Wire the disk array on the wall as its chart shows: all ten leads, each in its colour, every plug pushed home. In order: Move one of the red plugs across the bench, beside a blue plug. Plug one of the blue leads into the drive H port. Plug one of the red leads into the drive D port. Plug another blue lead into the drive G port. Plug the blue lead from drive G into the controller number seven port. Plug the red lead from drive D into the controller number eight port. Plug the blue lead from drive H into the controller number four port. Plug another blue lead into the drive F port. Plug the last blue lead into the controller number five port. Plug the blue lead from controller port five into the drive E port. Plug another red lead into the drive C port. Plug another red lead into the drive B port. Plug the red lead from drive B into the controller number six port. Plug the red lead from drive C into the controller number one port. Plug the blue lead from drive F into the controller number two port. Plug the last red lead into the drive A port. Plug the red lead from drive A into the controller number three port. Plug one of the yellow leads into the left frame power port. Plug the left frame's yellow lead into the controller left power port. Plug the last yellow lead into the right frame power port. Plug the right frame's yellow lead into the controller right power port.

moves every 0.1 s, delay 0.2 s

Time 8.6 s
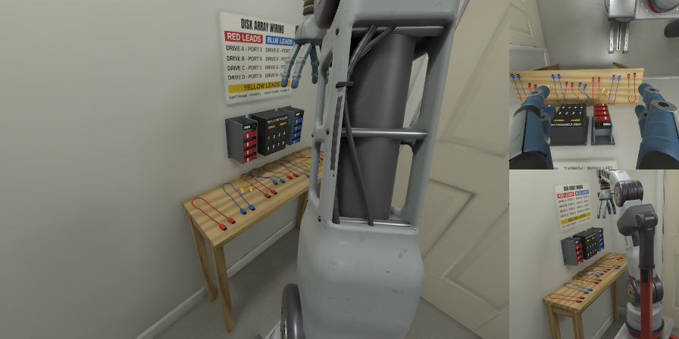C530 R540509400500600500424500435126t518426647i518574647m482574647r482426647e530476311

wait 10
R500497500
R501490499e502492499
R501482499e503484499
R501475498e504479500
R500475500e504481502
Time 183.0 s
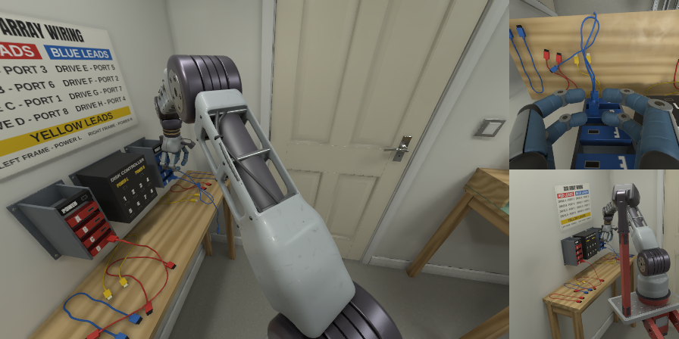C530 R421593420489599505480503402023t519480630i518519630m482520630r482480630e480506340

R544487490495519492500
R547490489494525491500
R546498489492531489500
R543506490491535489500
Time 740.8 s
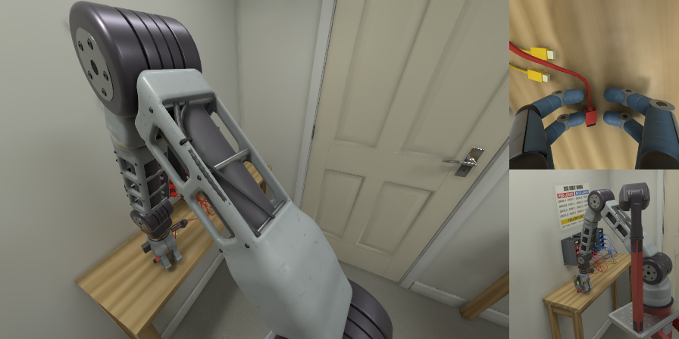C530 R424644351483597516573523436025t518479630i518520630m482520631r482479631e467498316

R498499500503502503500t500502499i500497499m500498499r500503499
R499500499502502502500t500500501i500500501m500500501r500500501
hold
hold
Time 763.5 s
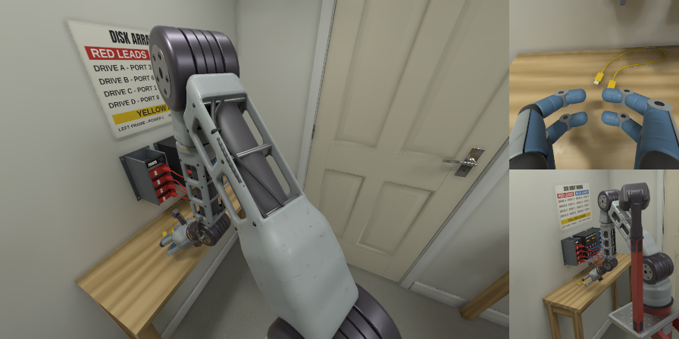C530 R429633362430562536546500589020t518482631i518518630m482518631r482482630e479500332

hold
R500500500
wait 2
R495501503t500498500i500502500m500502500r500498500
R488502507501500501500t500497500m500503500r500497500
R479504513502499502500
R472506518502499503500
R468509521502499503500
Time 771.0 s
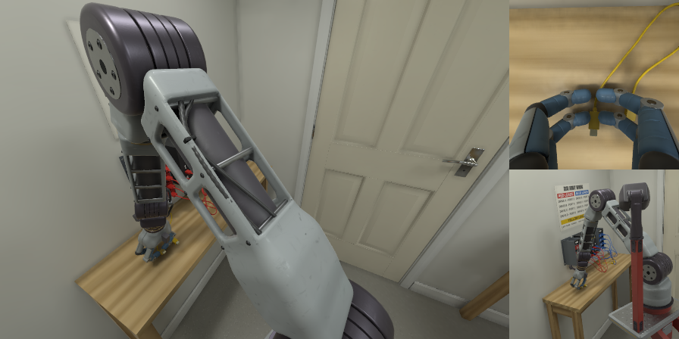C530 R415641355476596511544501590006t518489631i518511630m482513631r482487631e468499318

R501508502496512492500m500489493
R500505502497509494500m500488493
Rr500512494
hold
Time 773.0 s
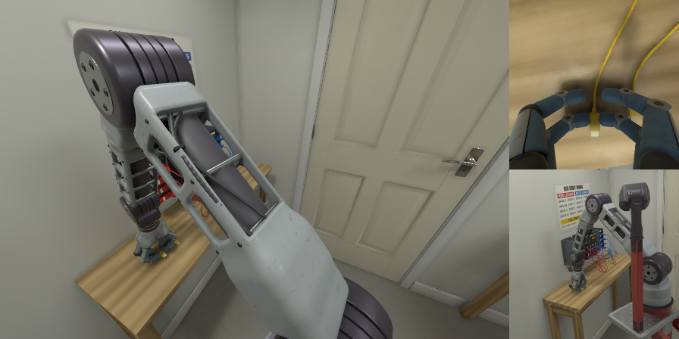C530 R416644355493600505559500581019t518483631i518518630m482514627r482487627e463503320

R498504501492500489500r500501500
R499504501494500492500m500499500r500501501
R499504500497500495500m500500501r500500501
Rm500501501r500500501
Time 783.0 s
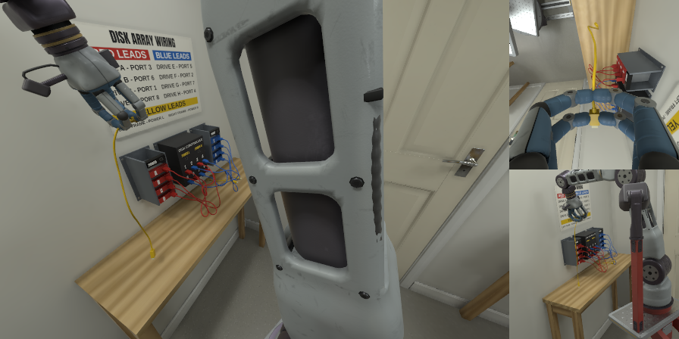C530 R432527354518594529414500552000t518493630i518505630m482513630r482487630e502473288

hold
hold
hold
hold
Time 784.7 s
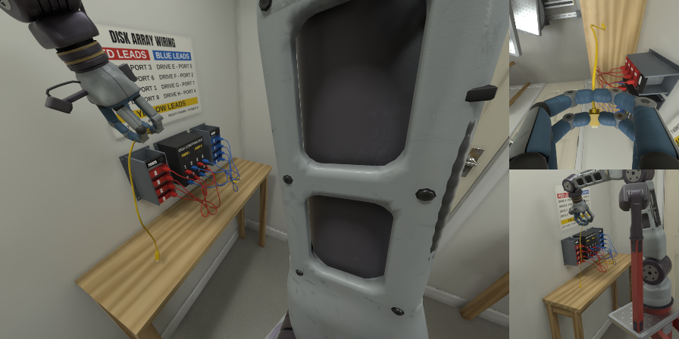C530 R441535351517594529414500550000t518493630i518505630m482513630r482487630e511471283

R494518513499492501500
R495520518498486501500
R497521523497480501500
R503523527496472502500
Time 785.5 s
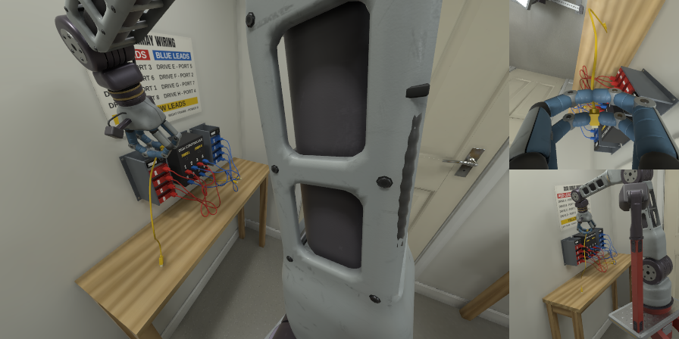C530 R441552366500597526400500502000t518494629i518504630m482513630r482487630e510471289

R510522523494455497500
R502522522494456496500
R494521521495459495500
R484519521496466495500
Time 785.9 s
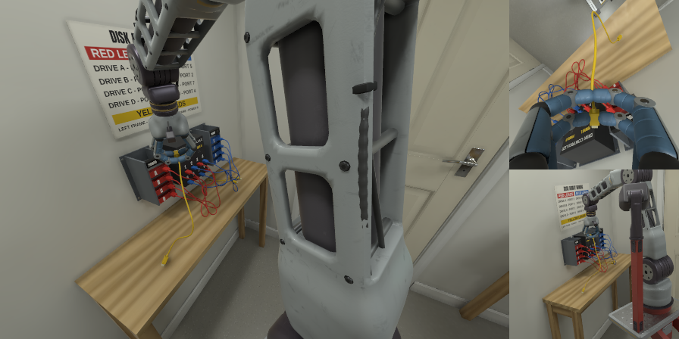C530 R445562375490599514417500444000t518494629i518504630m482513630r482487630e507474298

R479516519498474495500
R477512516499483496500
R479508512500491498500
R485504508500496499500
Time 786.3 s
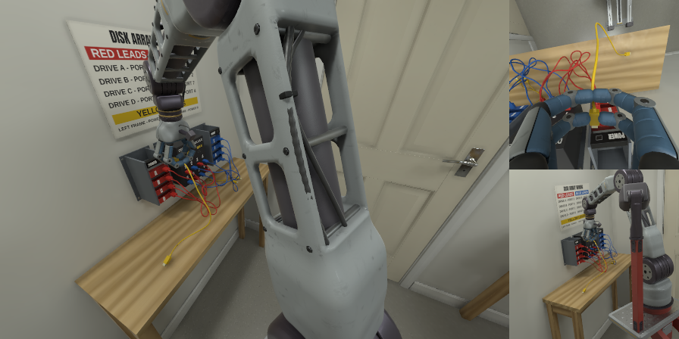C530 R439569383493600505450501413000t518494629i518504630m482513630r482487630e497480310

R491502505
R496501502
R499500501
hold
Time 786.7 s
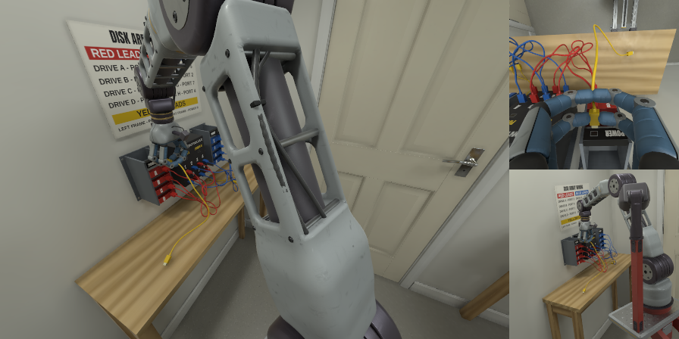C530 R433571386495600504455501411000t518494629i518504630m482513630r482487630e494482313

hold
hold
hold
hold
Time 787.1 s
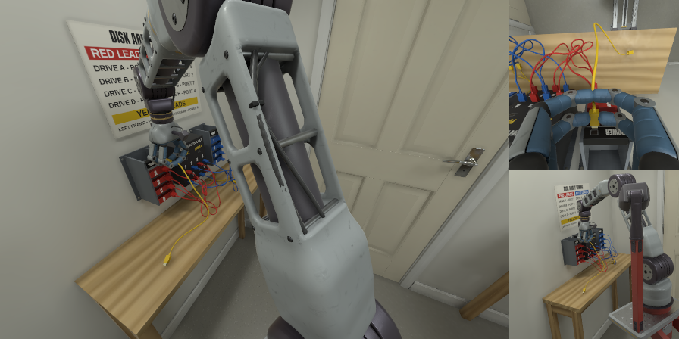C530 R433571387495600504455501411000t518494629i518504630m482513630r482487630e494482313

hold
hold
hold
hold
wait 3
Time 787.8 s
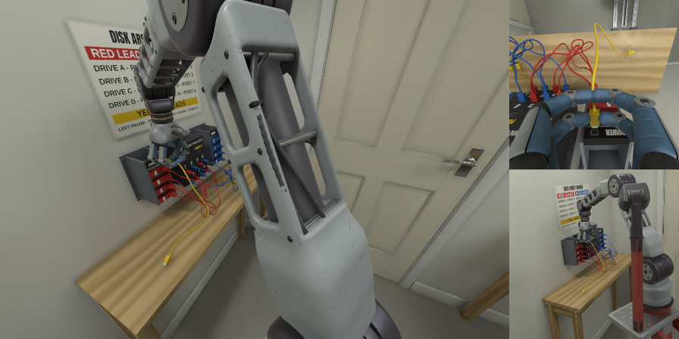C530 R433571387495600504455501411000t518494629i518504630m482513630r482487630e494482313

Rt500516488
hold
hold
hold
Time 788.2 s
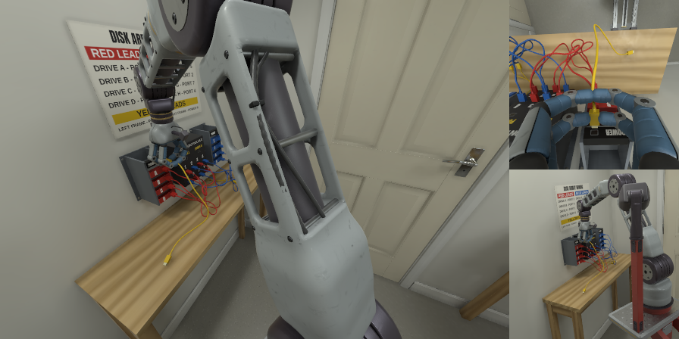C530 R433571387495600504455501411000t518494629i518504630m482513630r482487630e494482313

hold
hold
hold
hold
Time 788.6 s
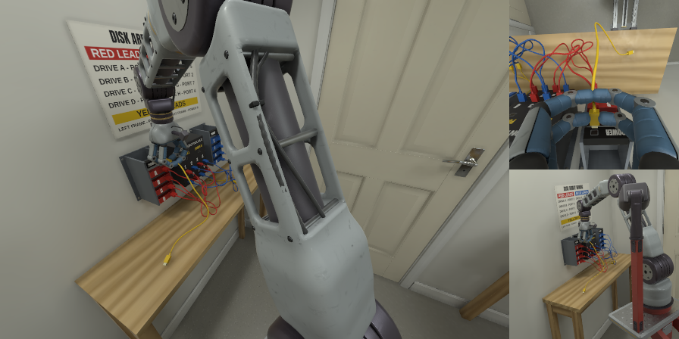C530 R433571387495600504455501411000t518494629i518504630m482513630r482487630e494482313

hold
R499500500
R497499502
R496499503
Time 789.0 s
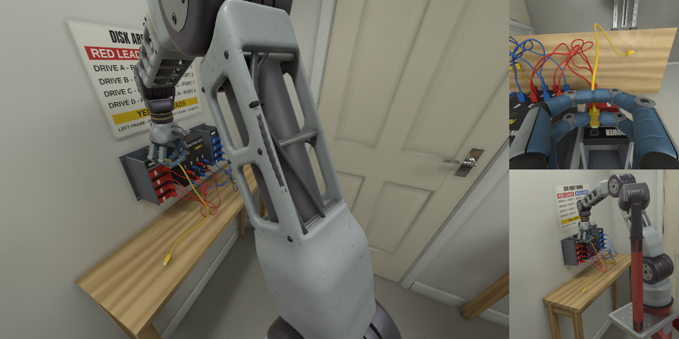C530 R433571387495600504455501411000t518494630i518504630m482513630r482487630e494482313

R495499503
R496499502
R496500502
R497500502
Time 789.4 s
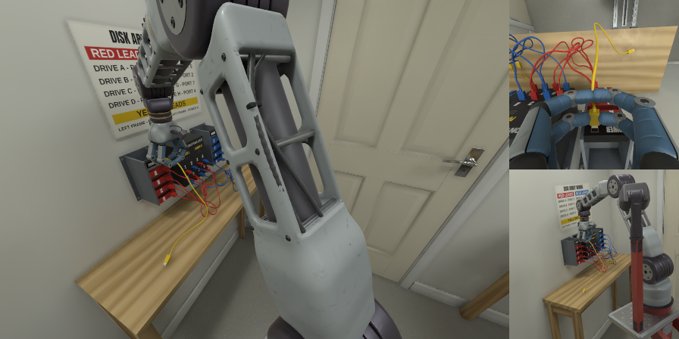C530 R431571388495600504455501411000t518494630i518504630m482513630r482487630e492483314

R496500502
R496499502
R495500502
R495500502
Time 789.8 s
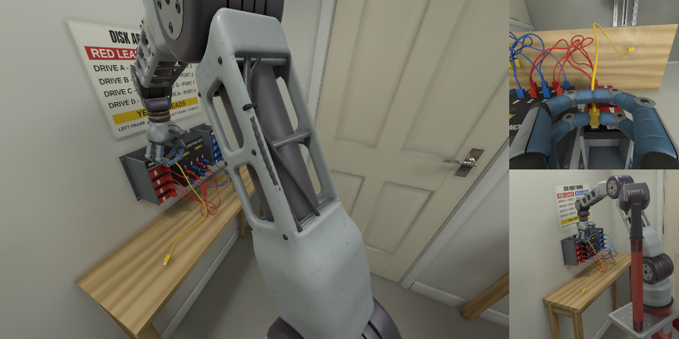C530 R430571388495600504455501411000t518494630i518504630m482513630r482487630e491484315

R494500503
R493500504
R492500504
R492501504
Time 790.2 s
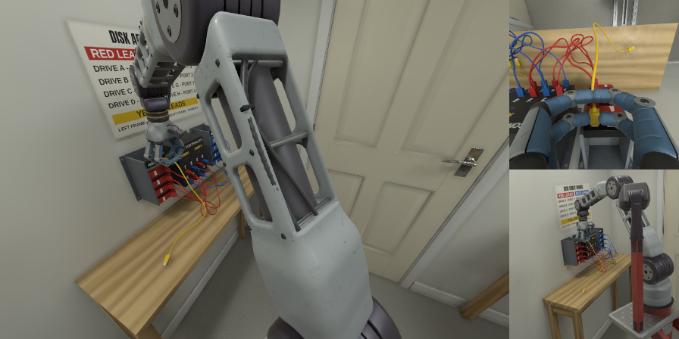C530 R429571389495600504455501411000t518494630i518504630m482513630r482487630e490485316

hold
Ri500476480
R496501502
R498501500
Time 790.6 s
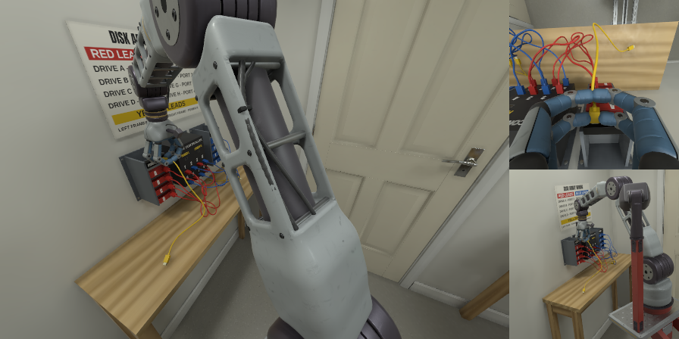C530 R428570389495600504455501411000t518494630i518504630m482513630r482487630e490485316

R499501500
hold
hold
hold
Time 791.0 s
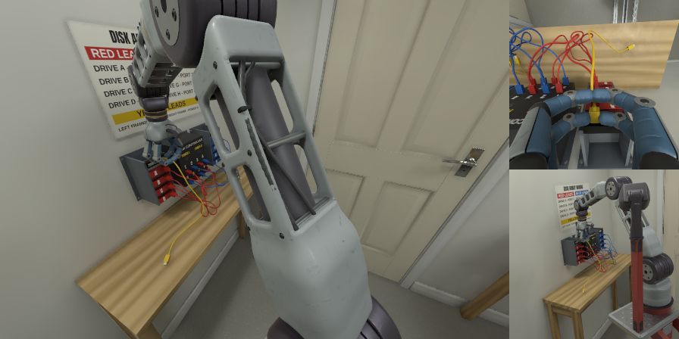C530 R428570390494600504455501411000t518493630i518504630m482513630r482487630e490485316

hold
hold
hold
hold
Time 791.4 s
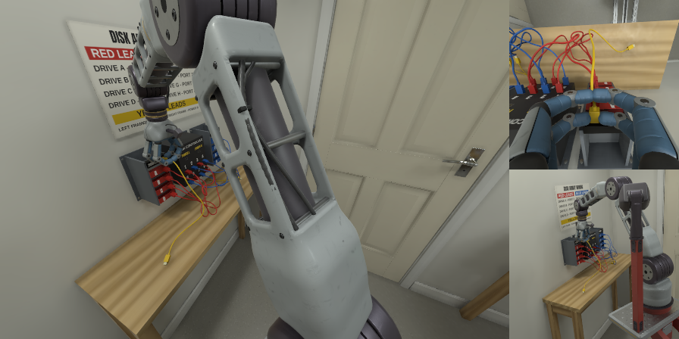C530 R428570390494600504455501411000t518493630i518504630m482513630r482487630e490485316

hold
hold
hold
Rt501513490i500480484m500477485r500522486
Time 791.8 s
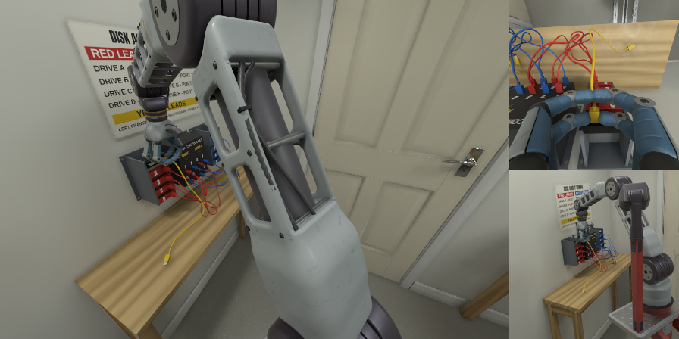C530 R428570390494600504455501411000t518493630i518504630m482513630r482487630e490485316

Rt501502496i500494494m500489493r500510494
Rt500492500i500510500m500501499r500498500
Rt500490501i500513501m500505500r500495501
Rt500490501i500515501m500506500r500494501
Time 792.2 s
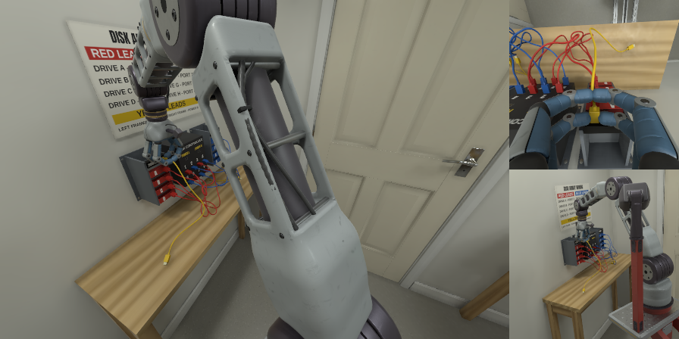C530 R428570390494600504455501411000t519491630i518505630m482513630r482487630e490485316

Rt500495501i500508501m500505501r500495501
Rt500499500i500502500m500501500r500498500
hold
R501499500t500501500m500499500r500501500
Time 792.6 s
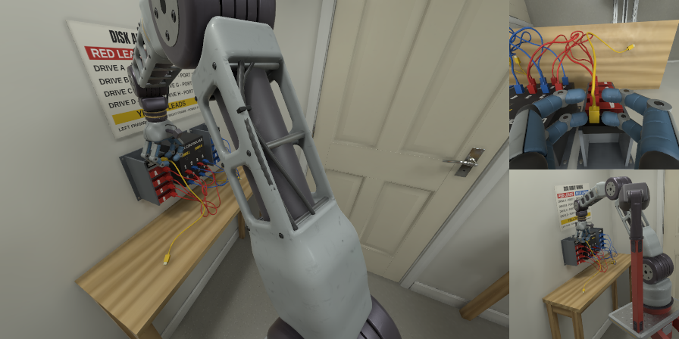C530 R428571390495600504455501411022t519481631i518519630m482519630r482481631e490485316

R501498499
R502496499
R502494499
R503491499
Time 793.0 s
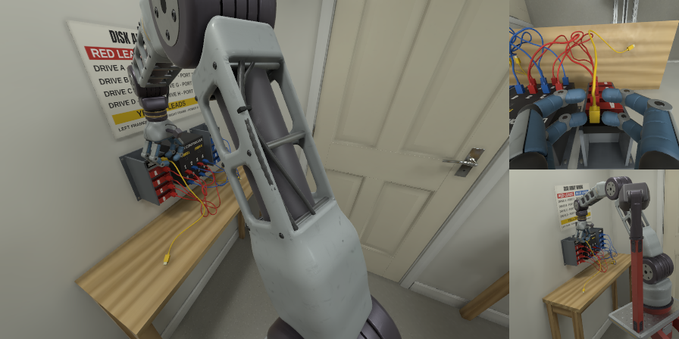C530 R428570389495600504455501411020t519482631i518518630m482518630r482482631e490485316

R504489498
R504490498
R503493498
R502496499
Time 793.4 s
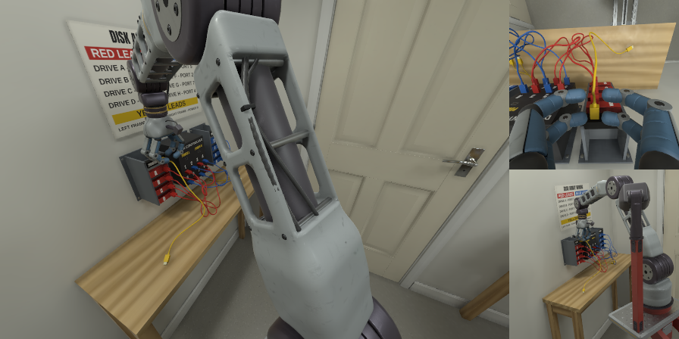C530 R429566389495600504455501411020t519482631i518518630m482518630r482482631e492484315

hold
hold
hold
R506499497
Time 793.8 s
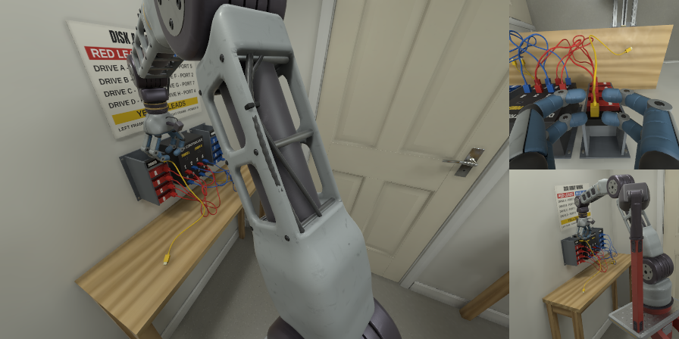C530 R430565388495600504455501411020t519482631i518518630m482518630r482482631e492483314

R513498493500502500500
R522496486500509500500
R529497480500518500500
R533496474500530500500
R533497469499539500500
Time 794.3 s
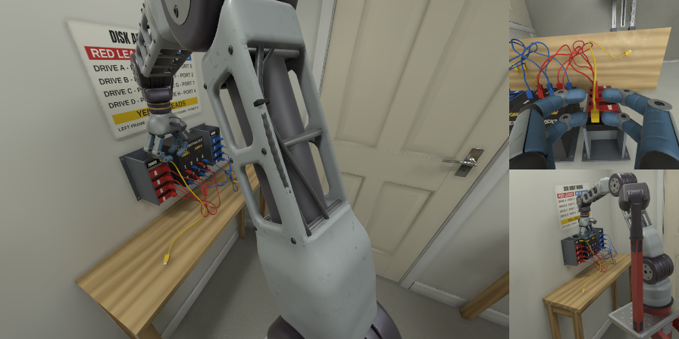C530 R436564384495600505447501415020t519482631i518518630m482518630r482482631e499479308

R528499466499545500500
R522501464499548500500
R515504463499550500500
R510507462499550500500
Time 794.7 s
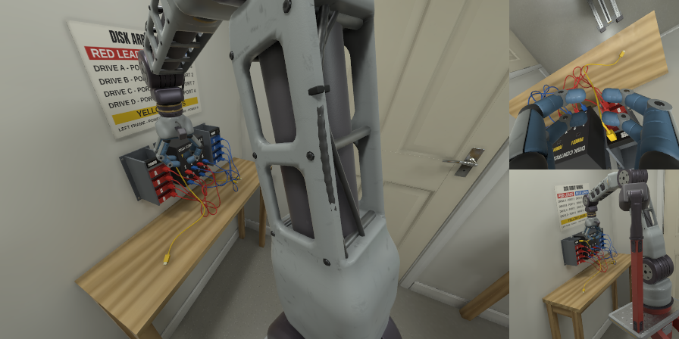C530 R450563370498600506407501465020t519482631i518518630m482518630r482482631e508473295

R503514466498550500500
R498520471498550500500
R492529478498550500500
R488534482498550500500
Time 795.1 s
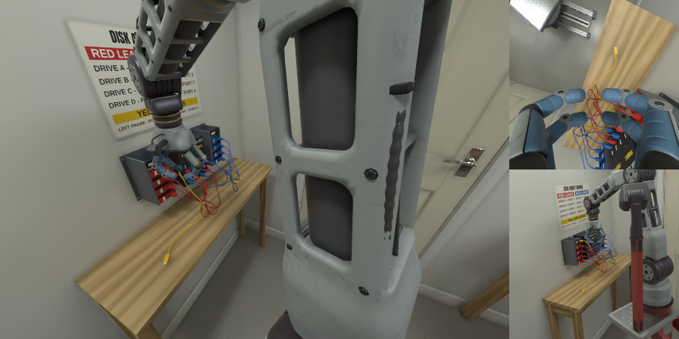C530 R452567357502600505403500526020t519482631i518518630m482518630r482482631e511471289

R486539487499550501500
R487539488499550501500
R488540489499550502500
R488540490500550502500
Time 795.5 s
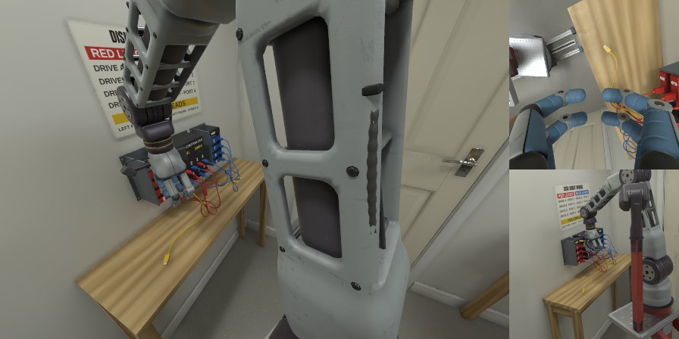C530 R447582350504600502444501583020t519482631i518518630m482518630r482482631e505473293

R487539492500550502500
R486538493500550502500
R485538494500550502500
R484538495501550502500
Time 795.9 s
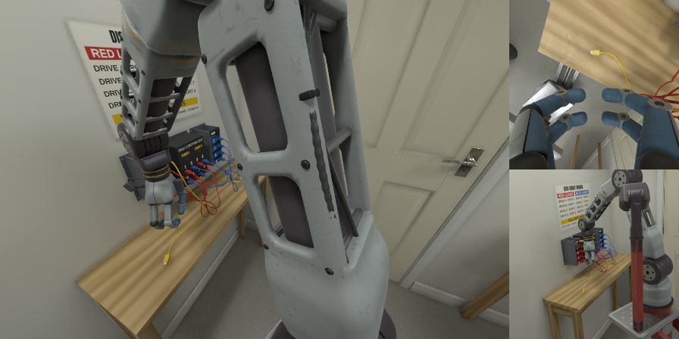C530 R442598346502600499512501599020t519482631i518518630m482518630r482482631e496477299

R484538495502550502500
R485538494502550501500
R485538493501548501500
R485538492502545501500
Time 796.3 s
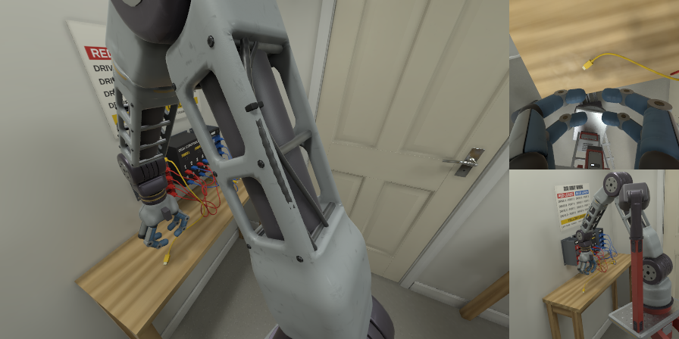C530 R435614344499600500574500567020t519482631i518518630m482518630r482482631e485483305

R486536491502538501500
R487534490501528501500
R490526492501517501500
R493517494
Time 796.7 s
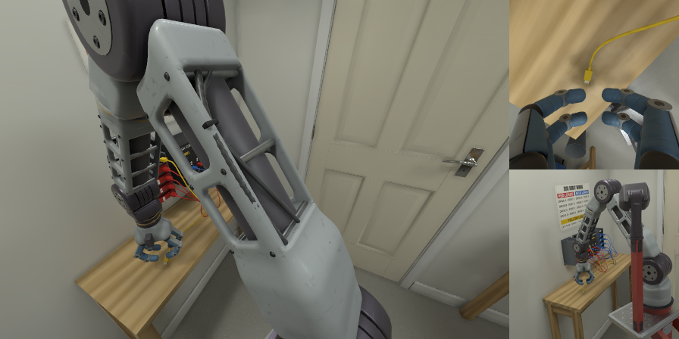C530 R429630340500600503599500514020t519482631i518518630m482518630r482482631e473490309

R497508497500502500500
hold
hold
hold
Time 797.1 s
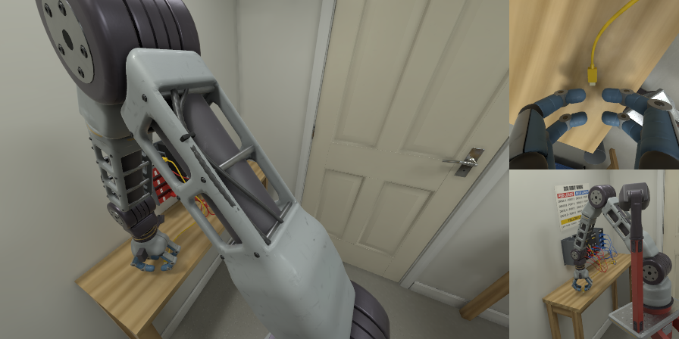C530 R427636338500600503600500504020t519482631i518518630m482518630r482482631e469493309

hold
R499501507502500500500t500499500i500501500m500501500r500499500
R498504515503500500500
R497508525506499500500t500499500
R497510531507499501500r500499500
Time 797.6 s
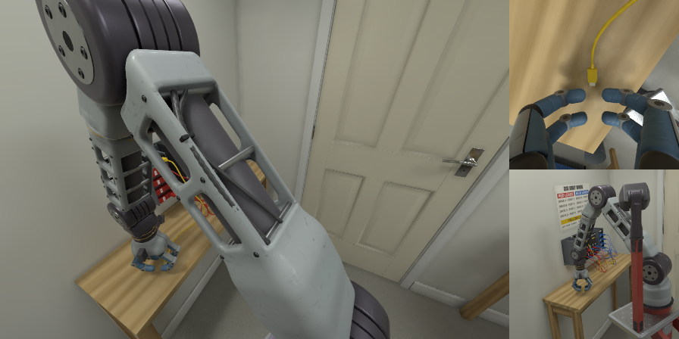C530 R427636340500600505600500504021t519482631i518518630m482518630r482482631e469494310

R498512527507499501500
R499513519506499500500
R499511509505500500500
R500508504
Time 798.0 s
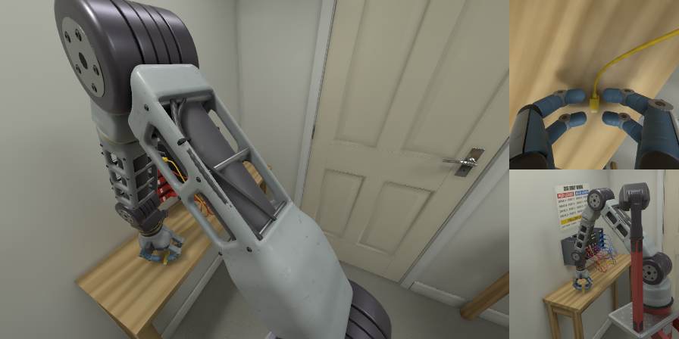C530 R426641351499599513600500505022t519481631i518519630m482519630r482481631e466498315

R500504501
R500502500501499500500
hold
hold
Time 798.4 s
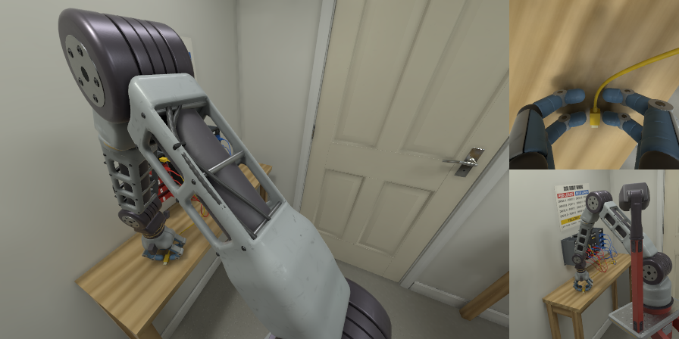C530 R426644353499599517600500505022t519481631i518519630m482519630r482481631e465500316

hold
Rt500504500i500497500m500497500r500504500
Rt500505500i500495500m500495500r500505500
Rr500505500
Rt500503500i500495500m500495500r500505500
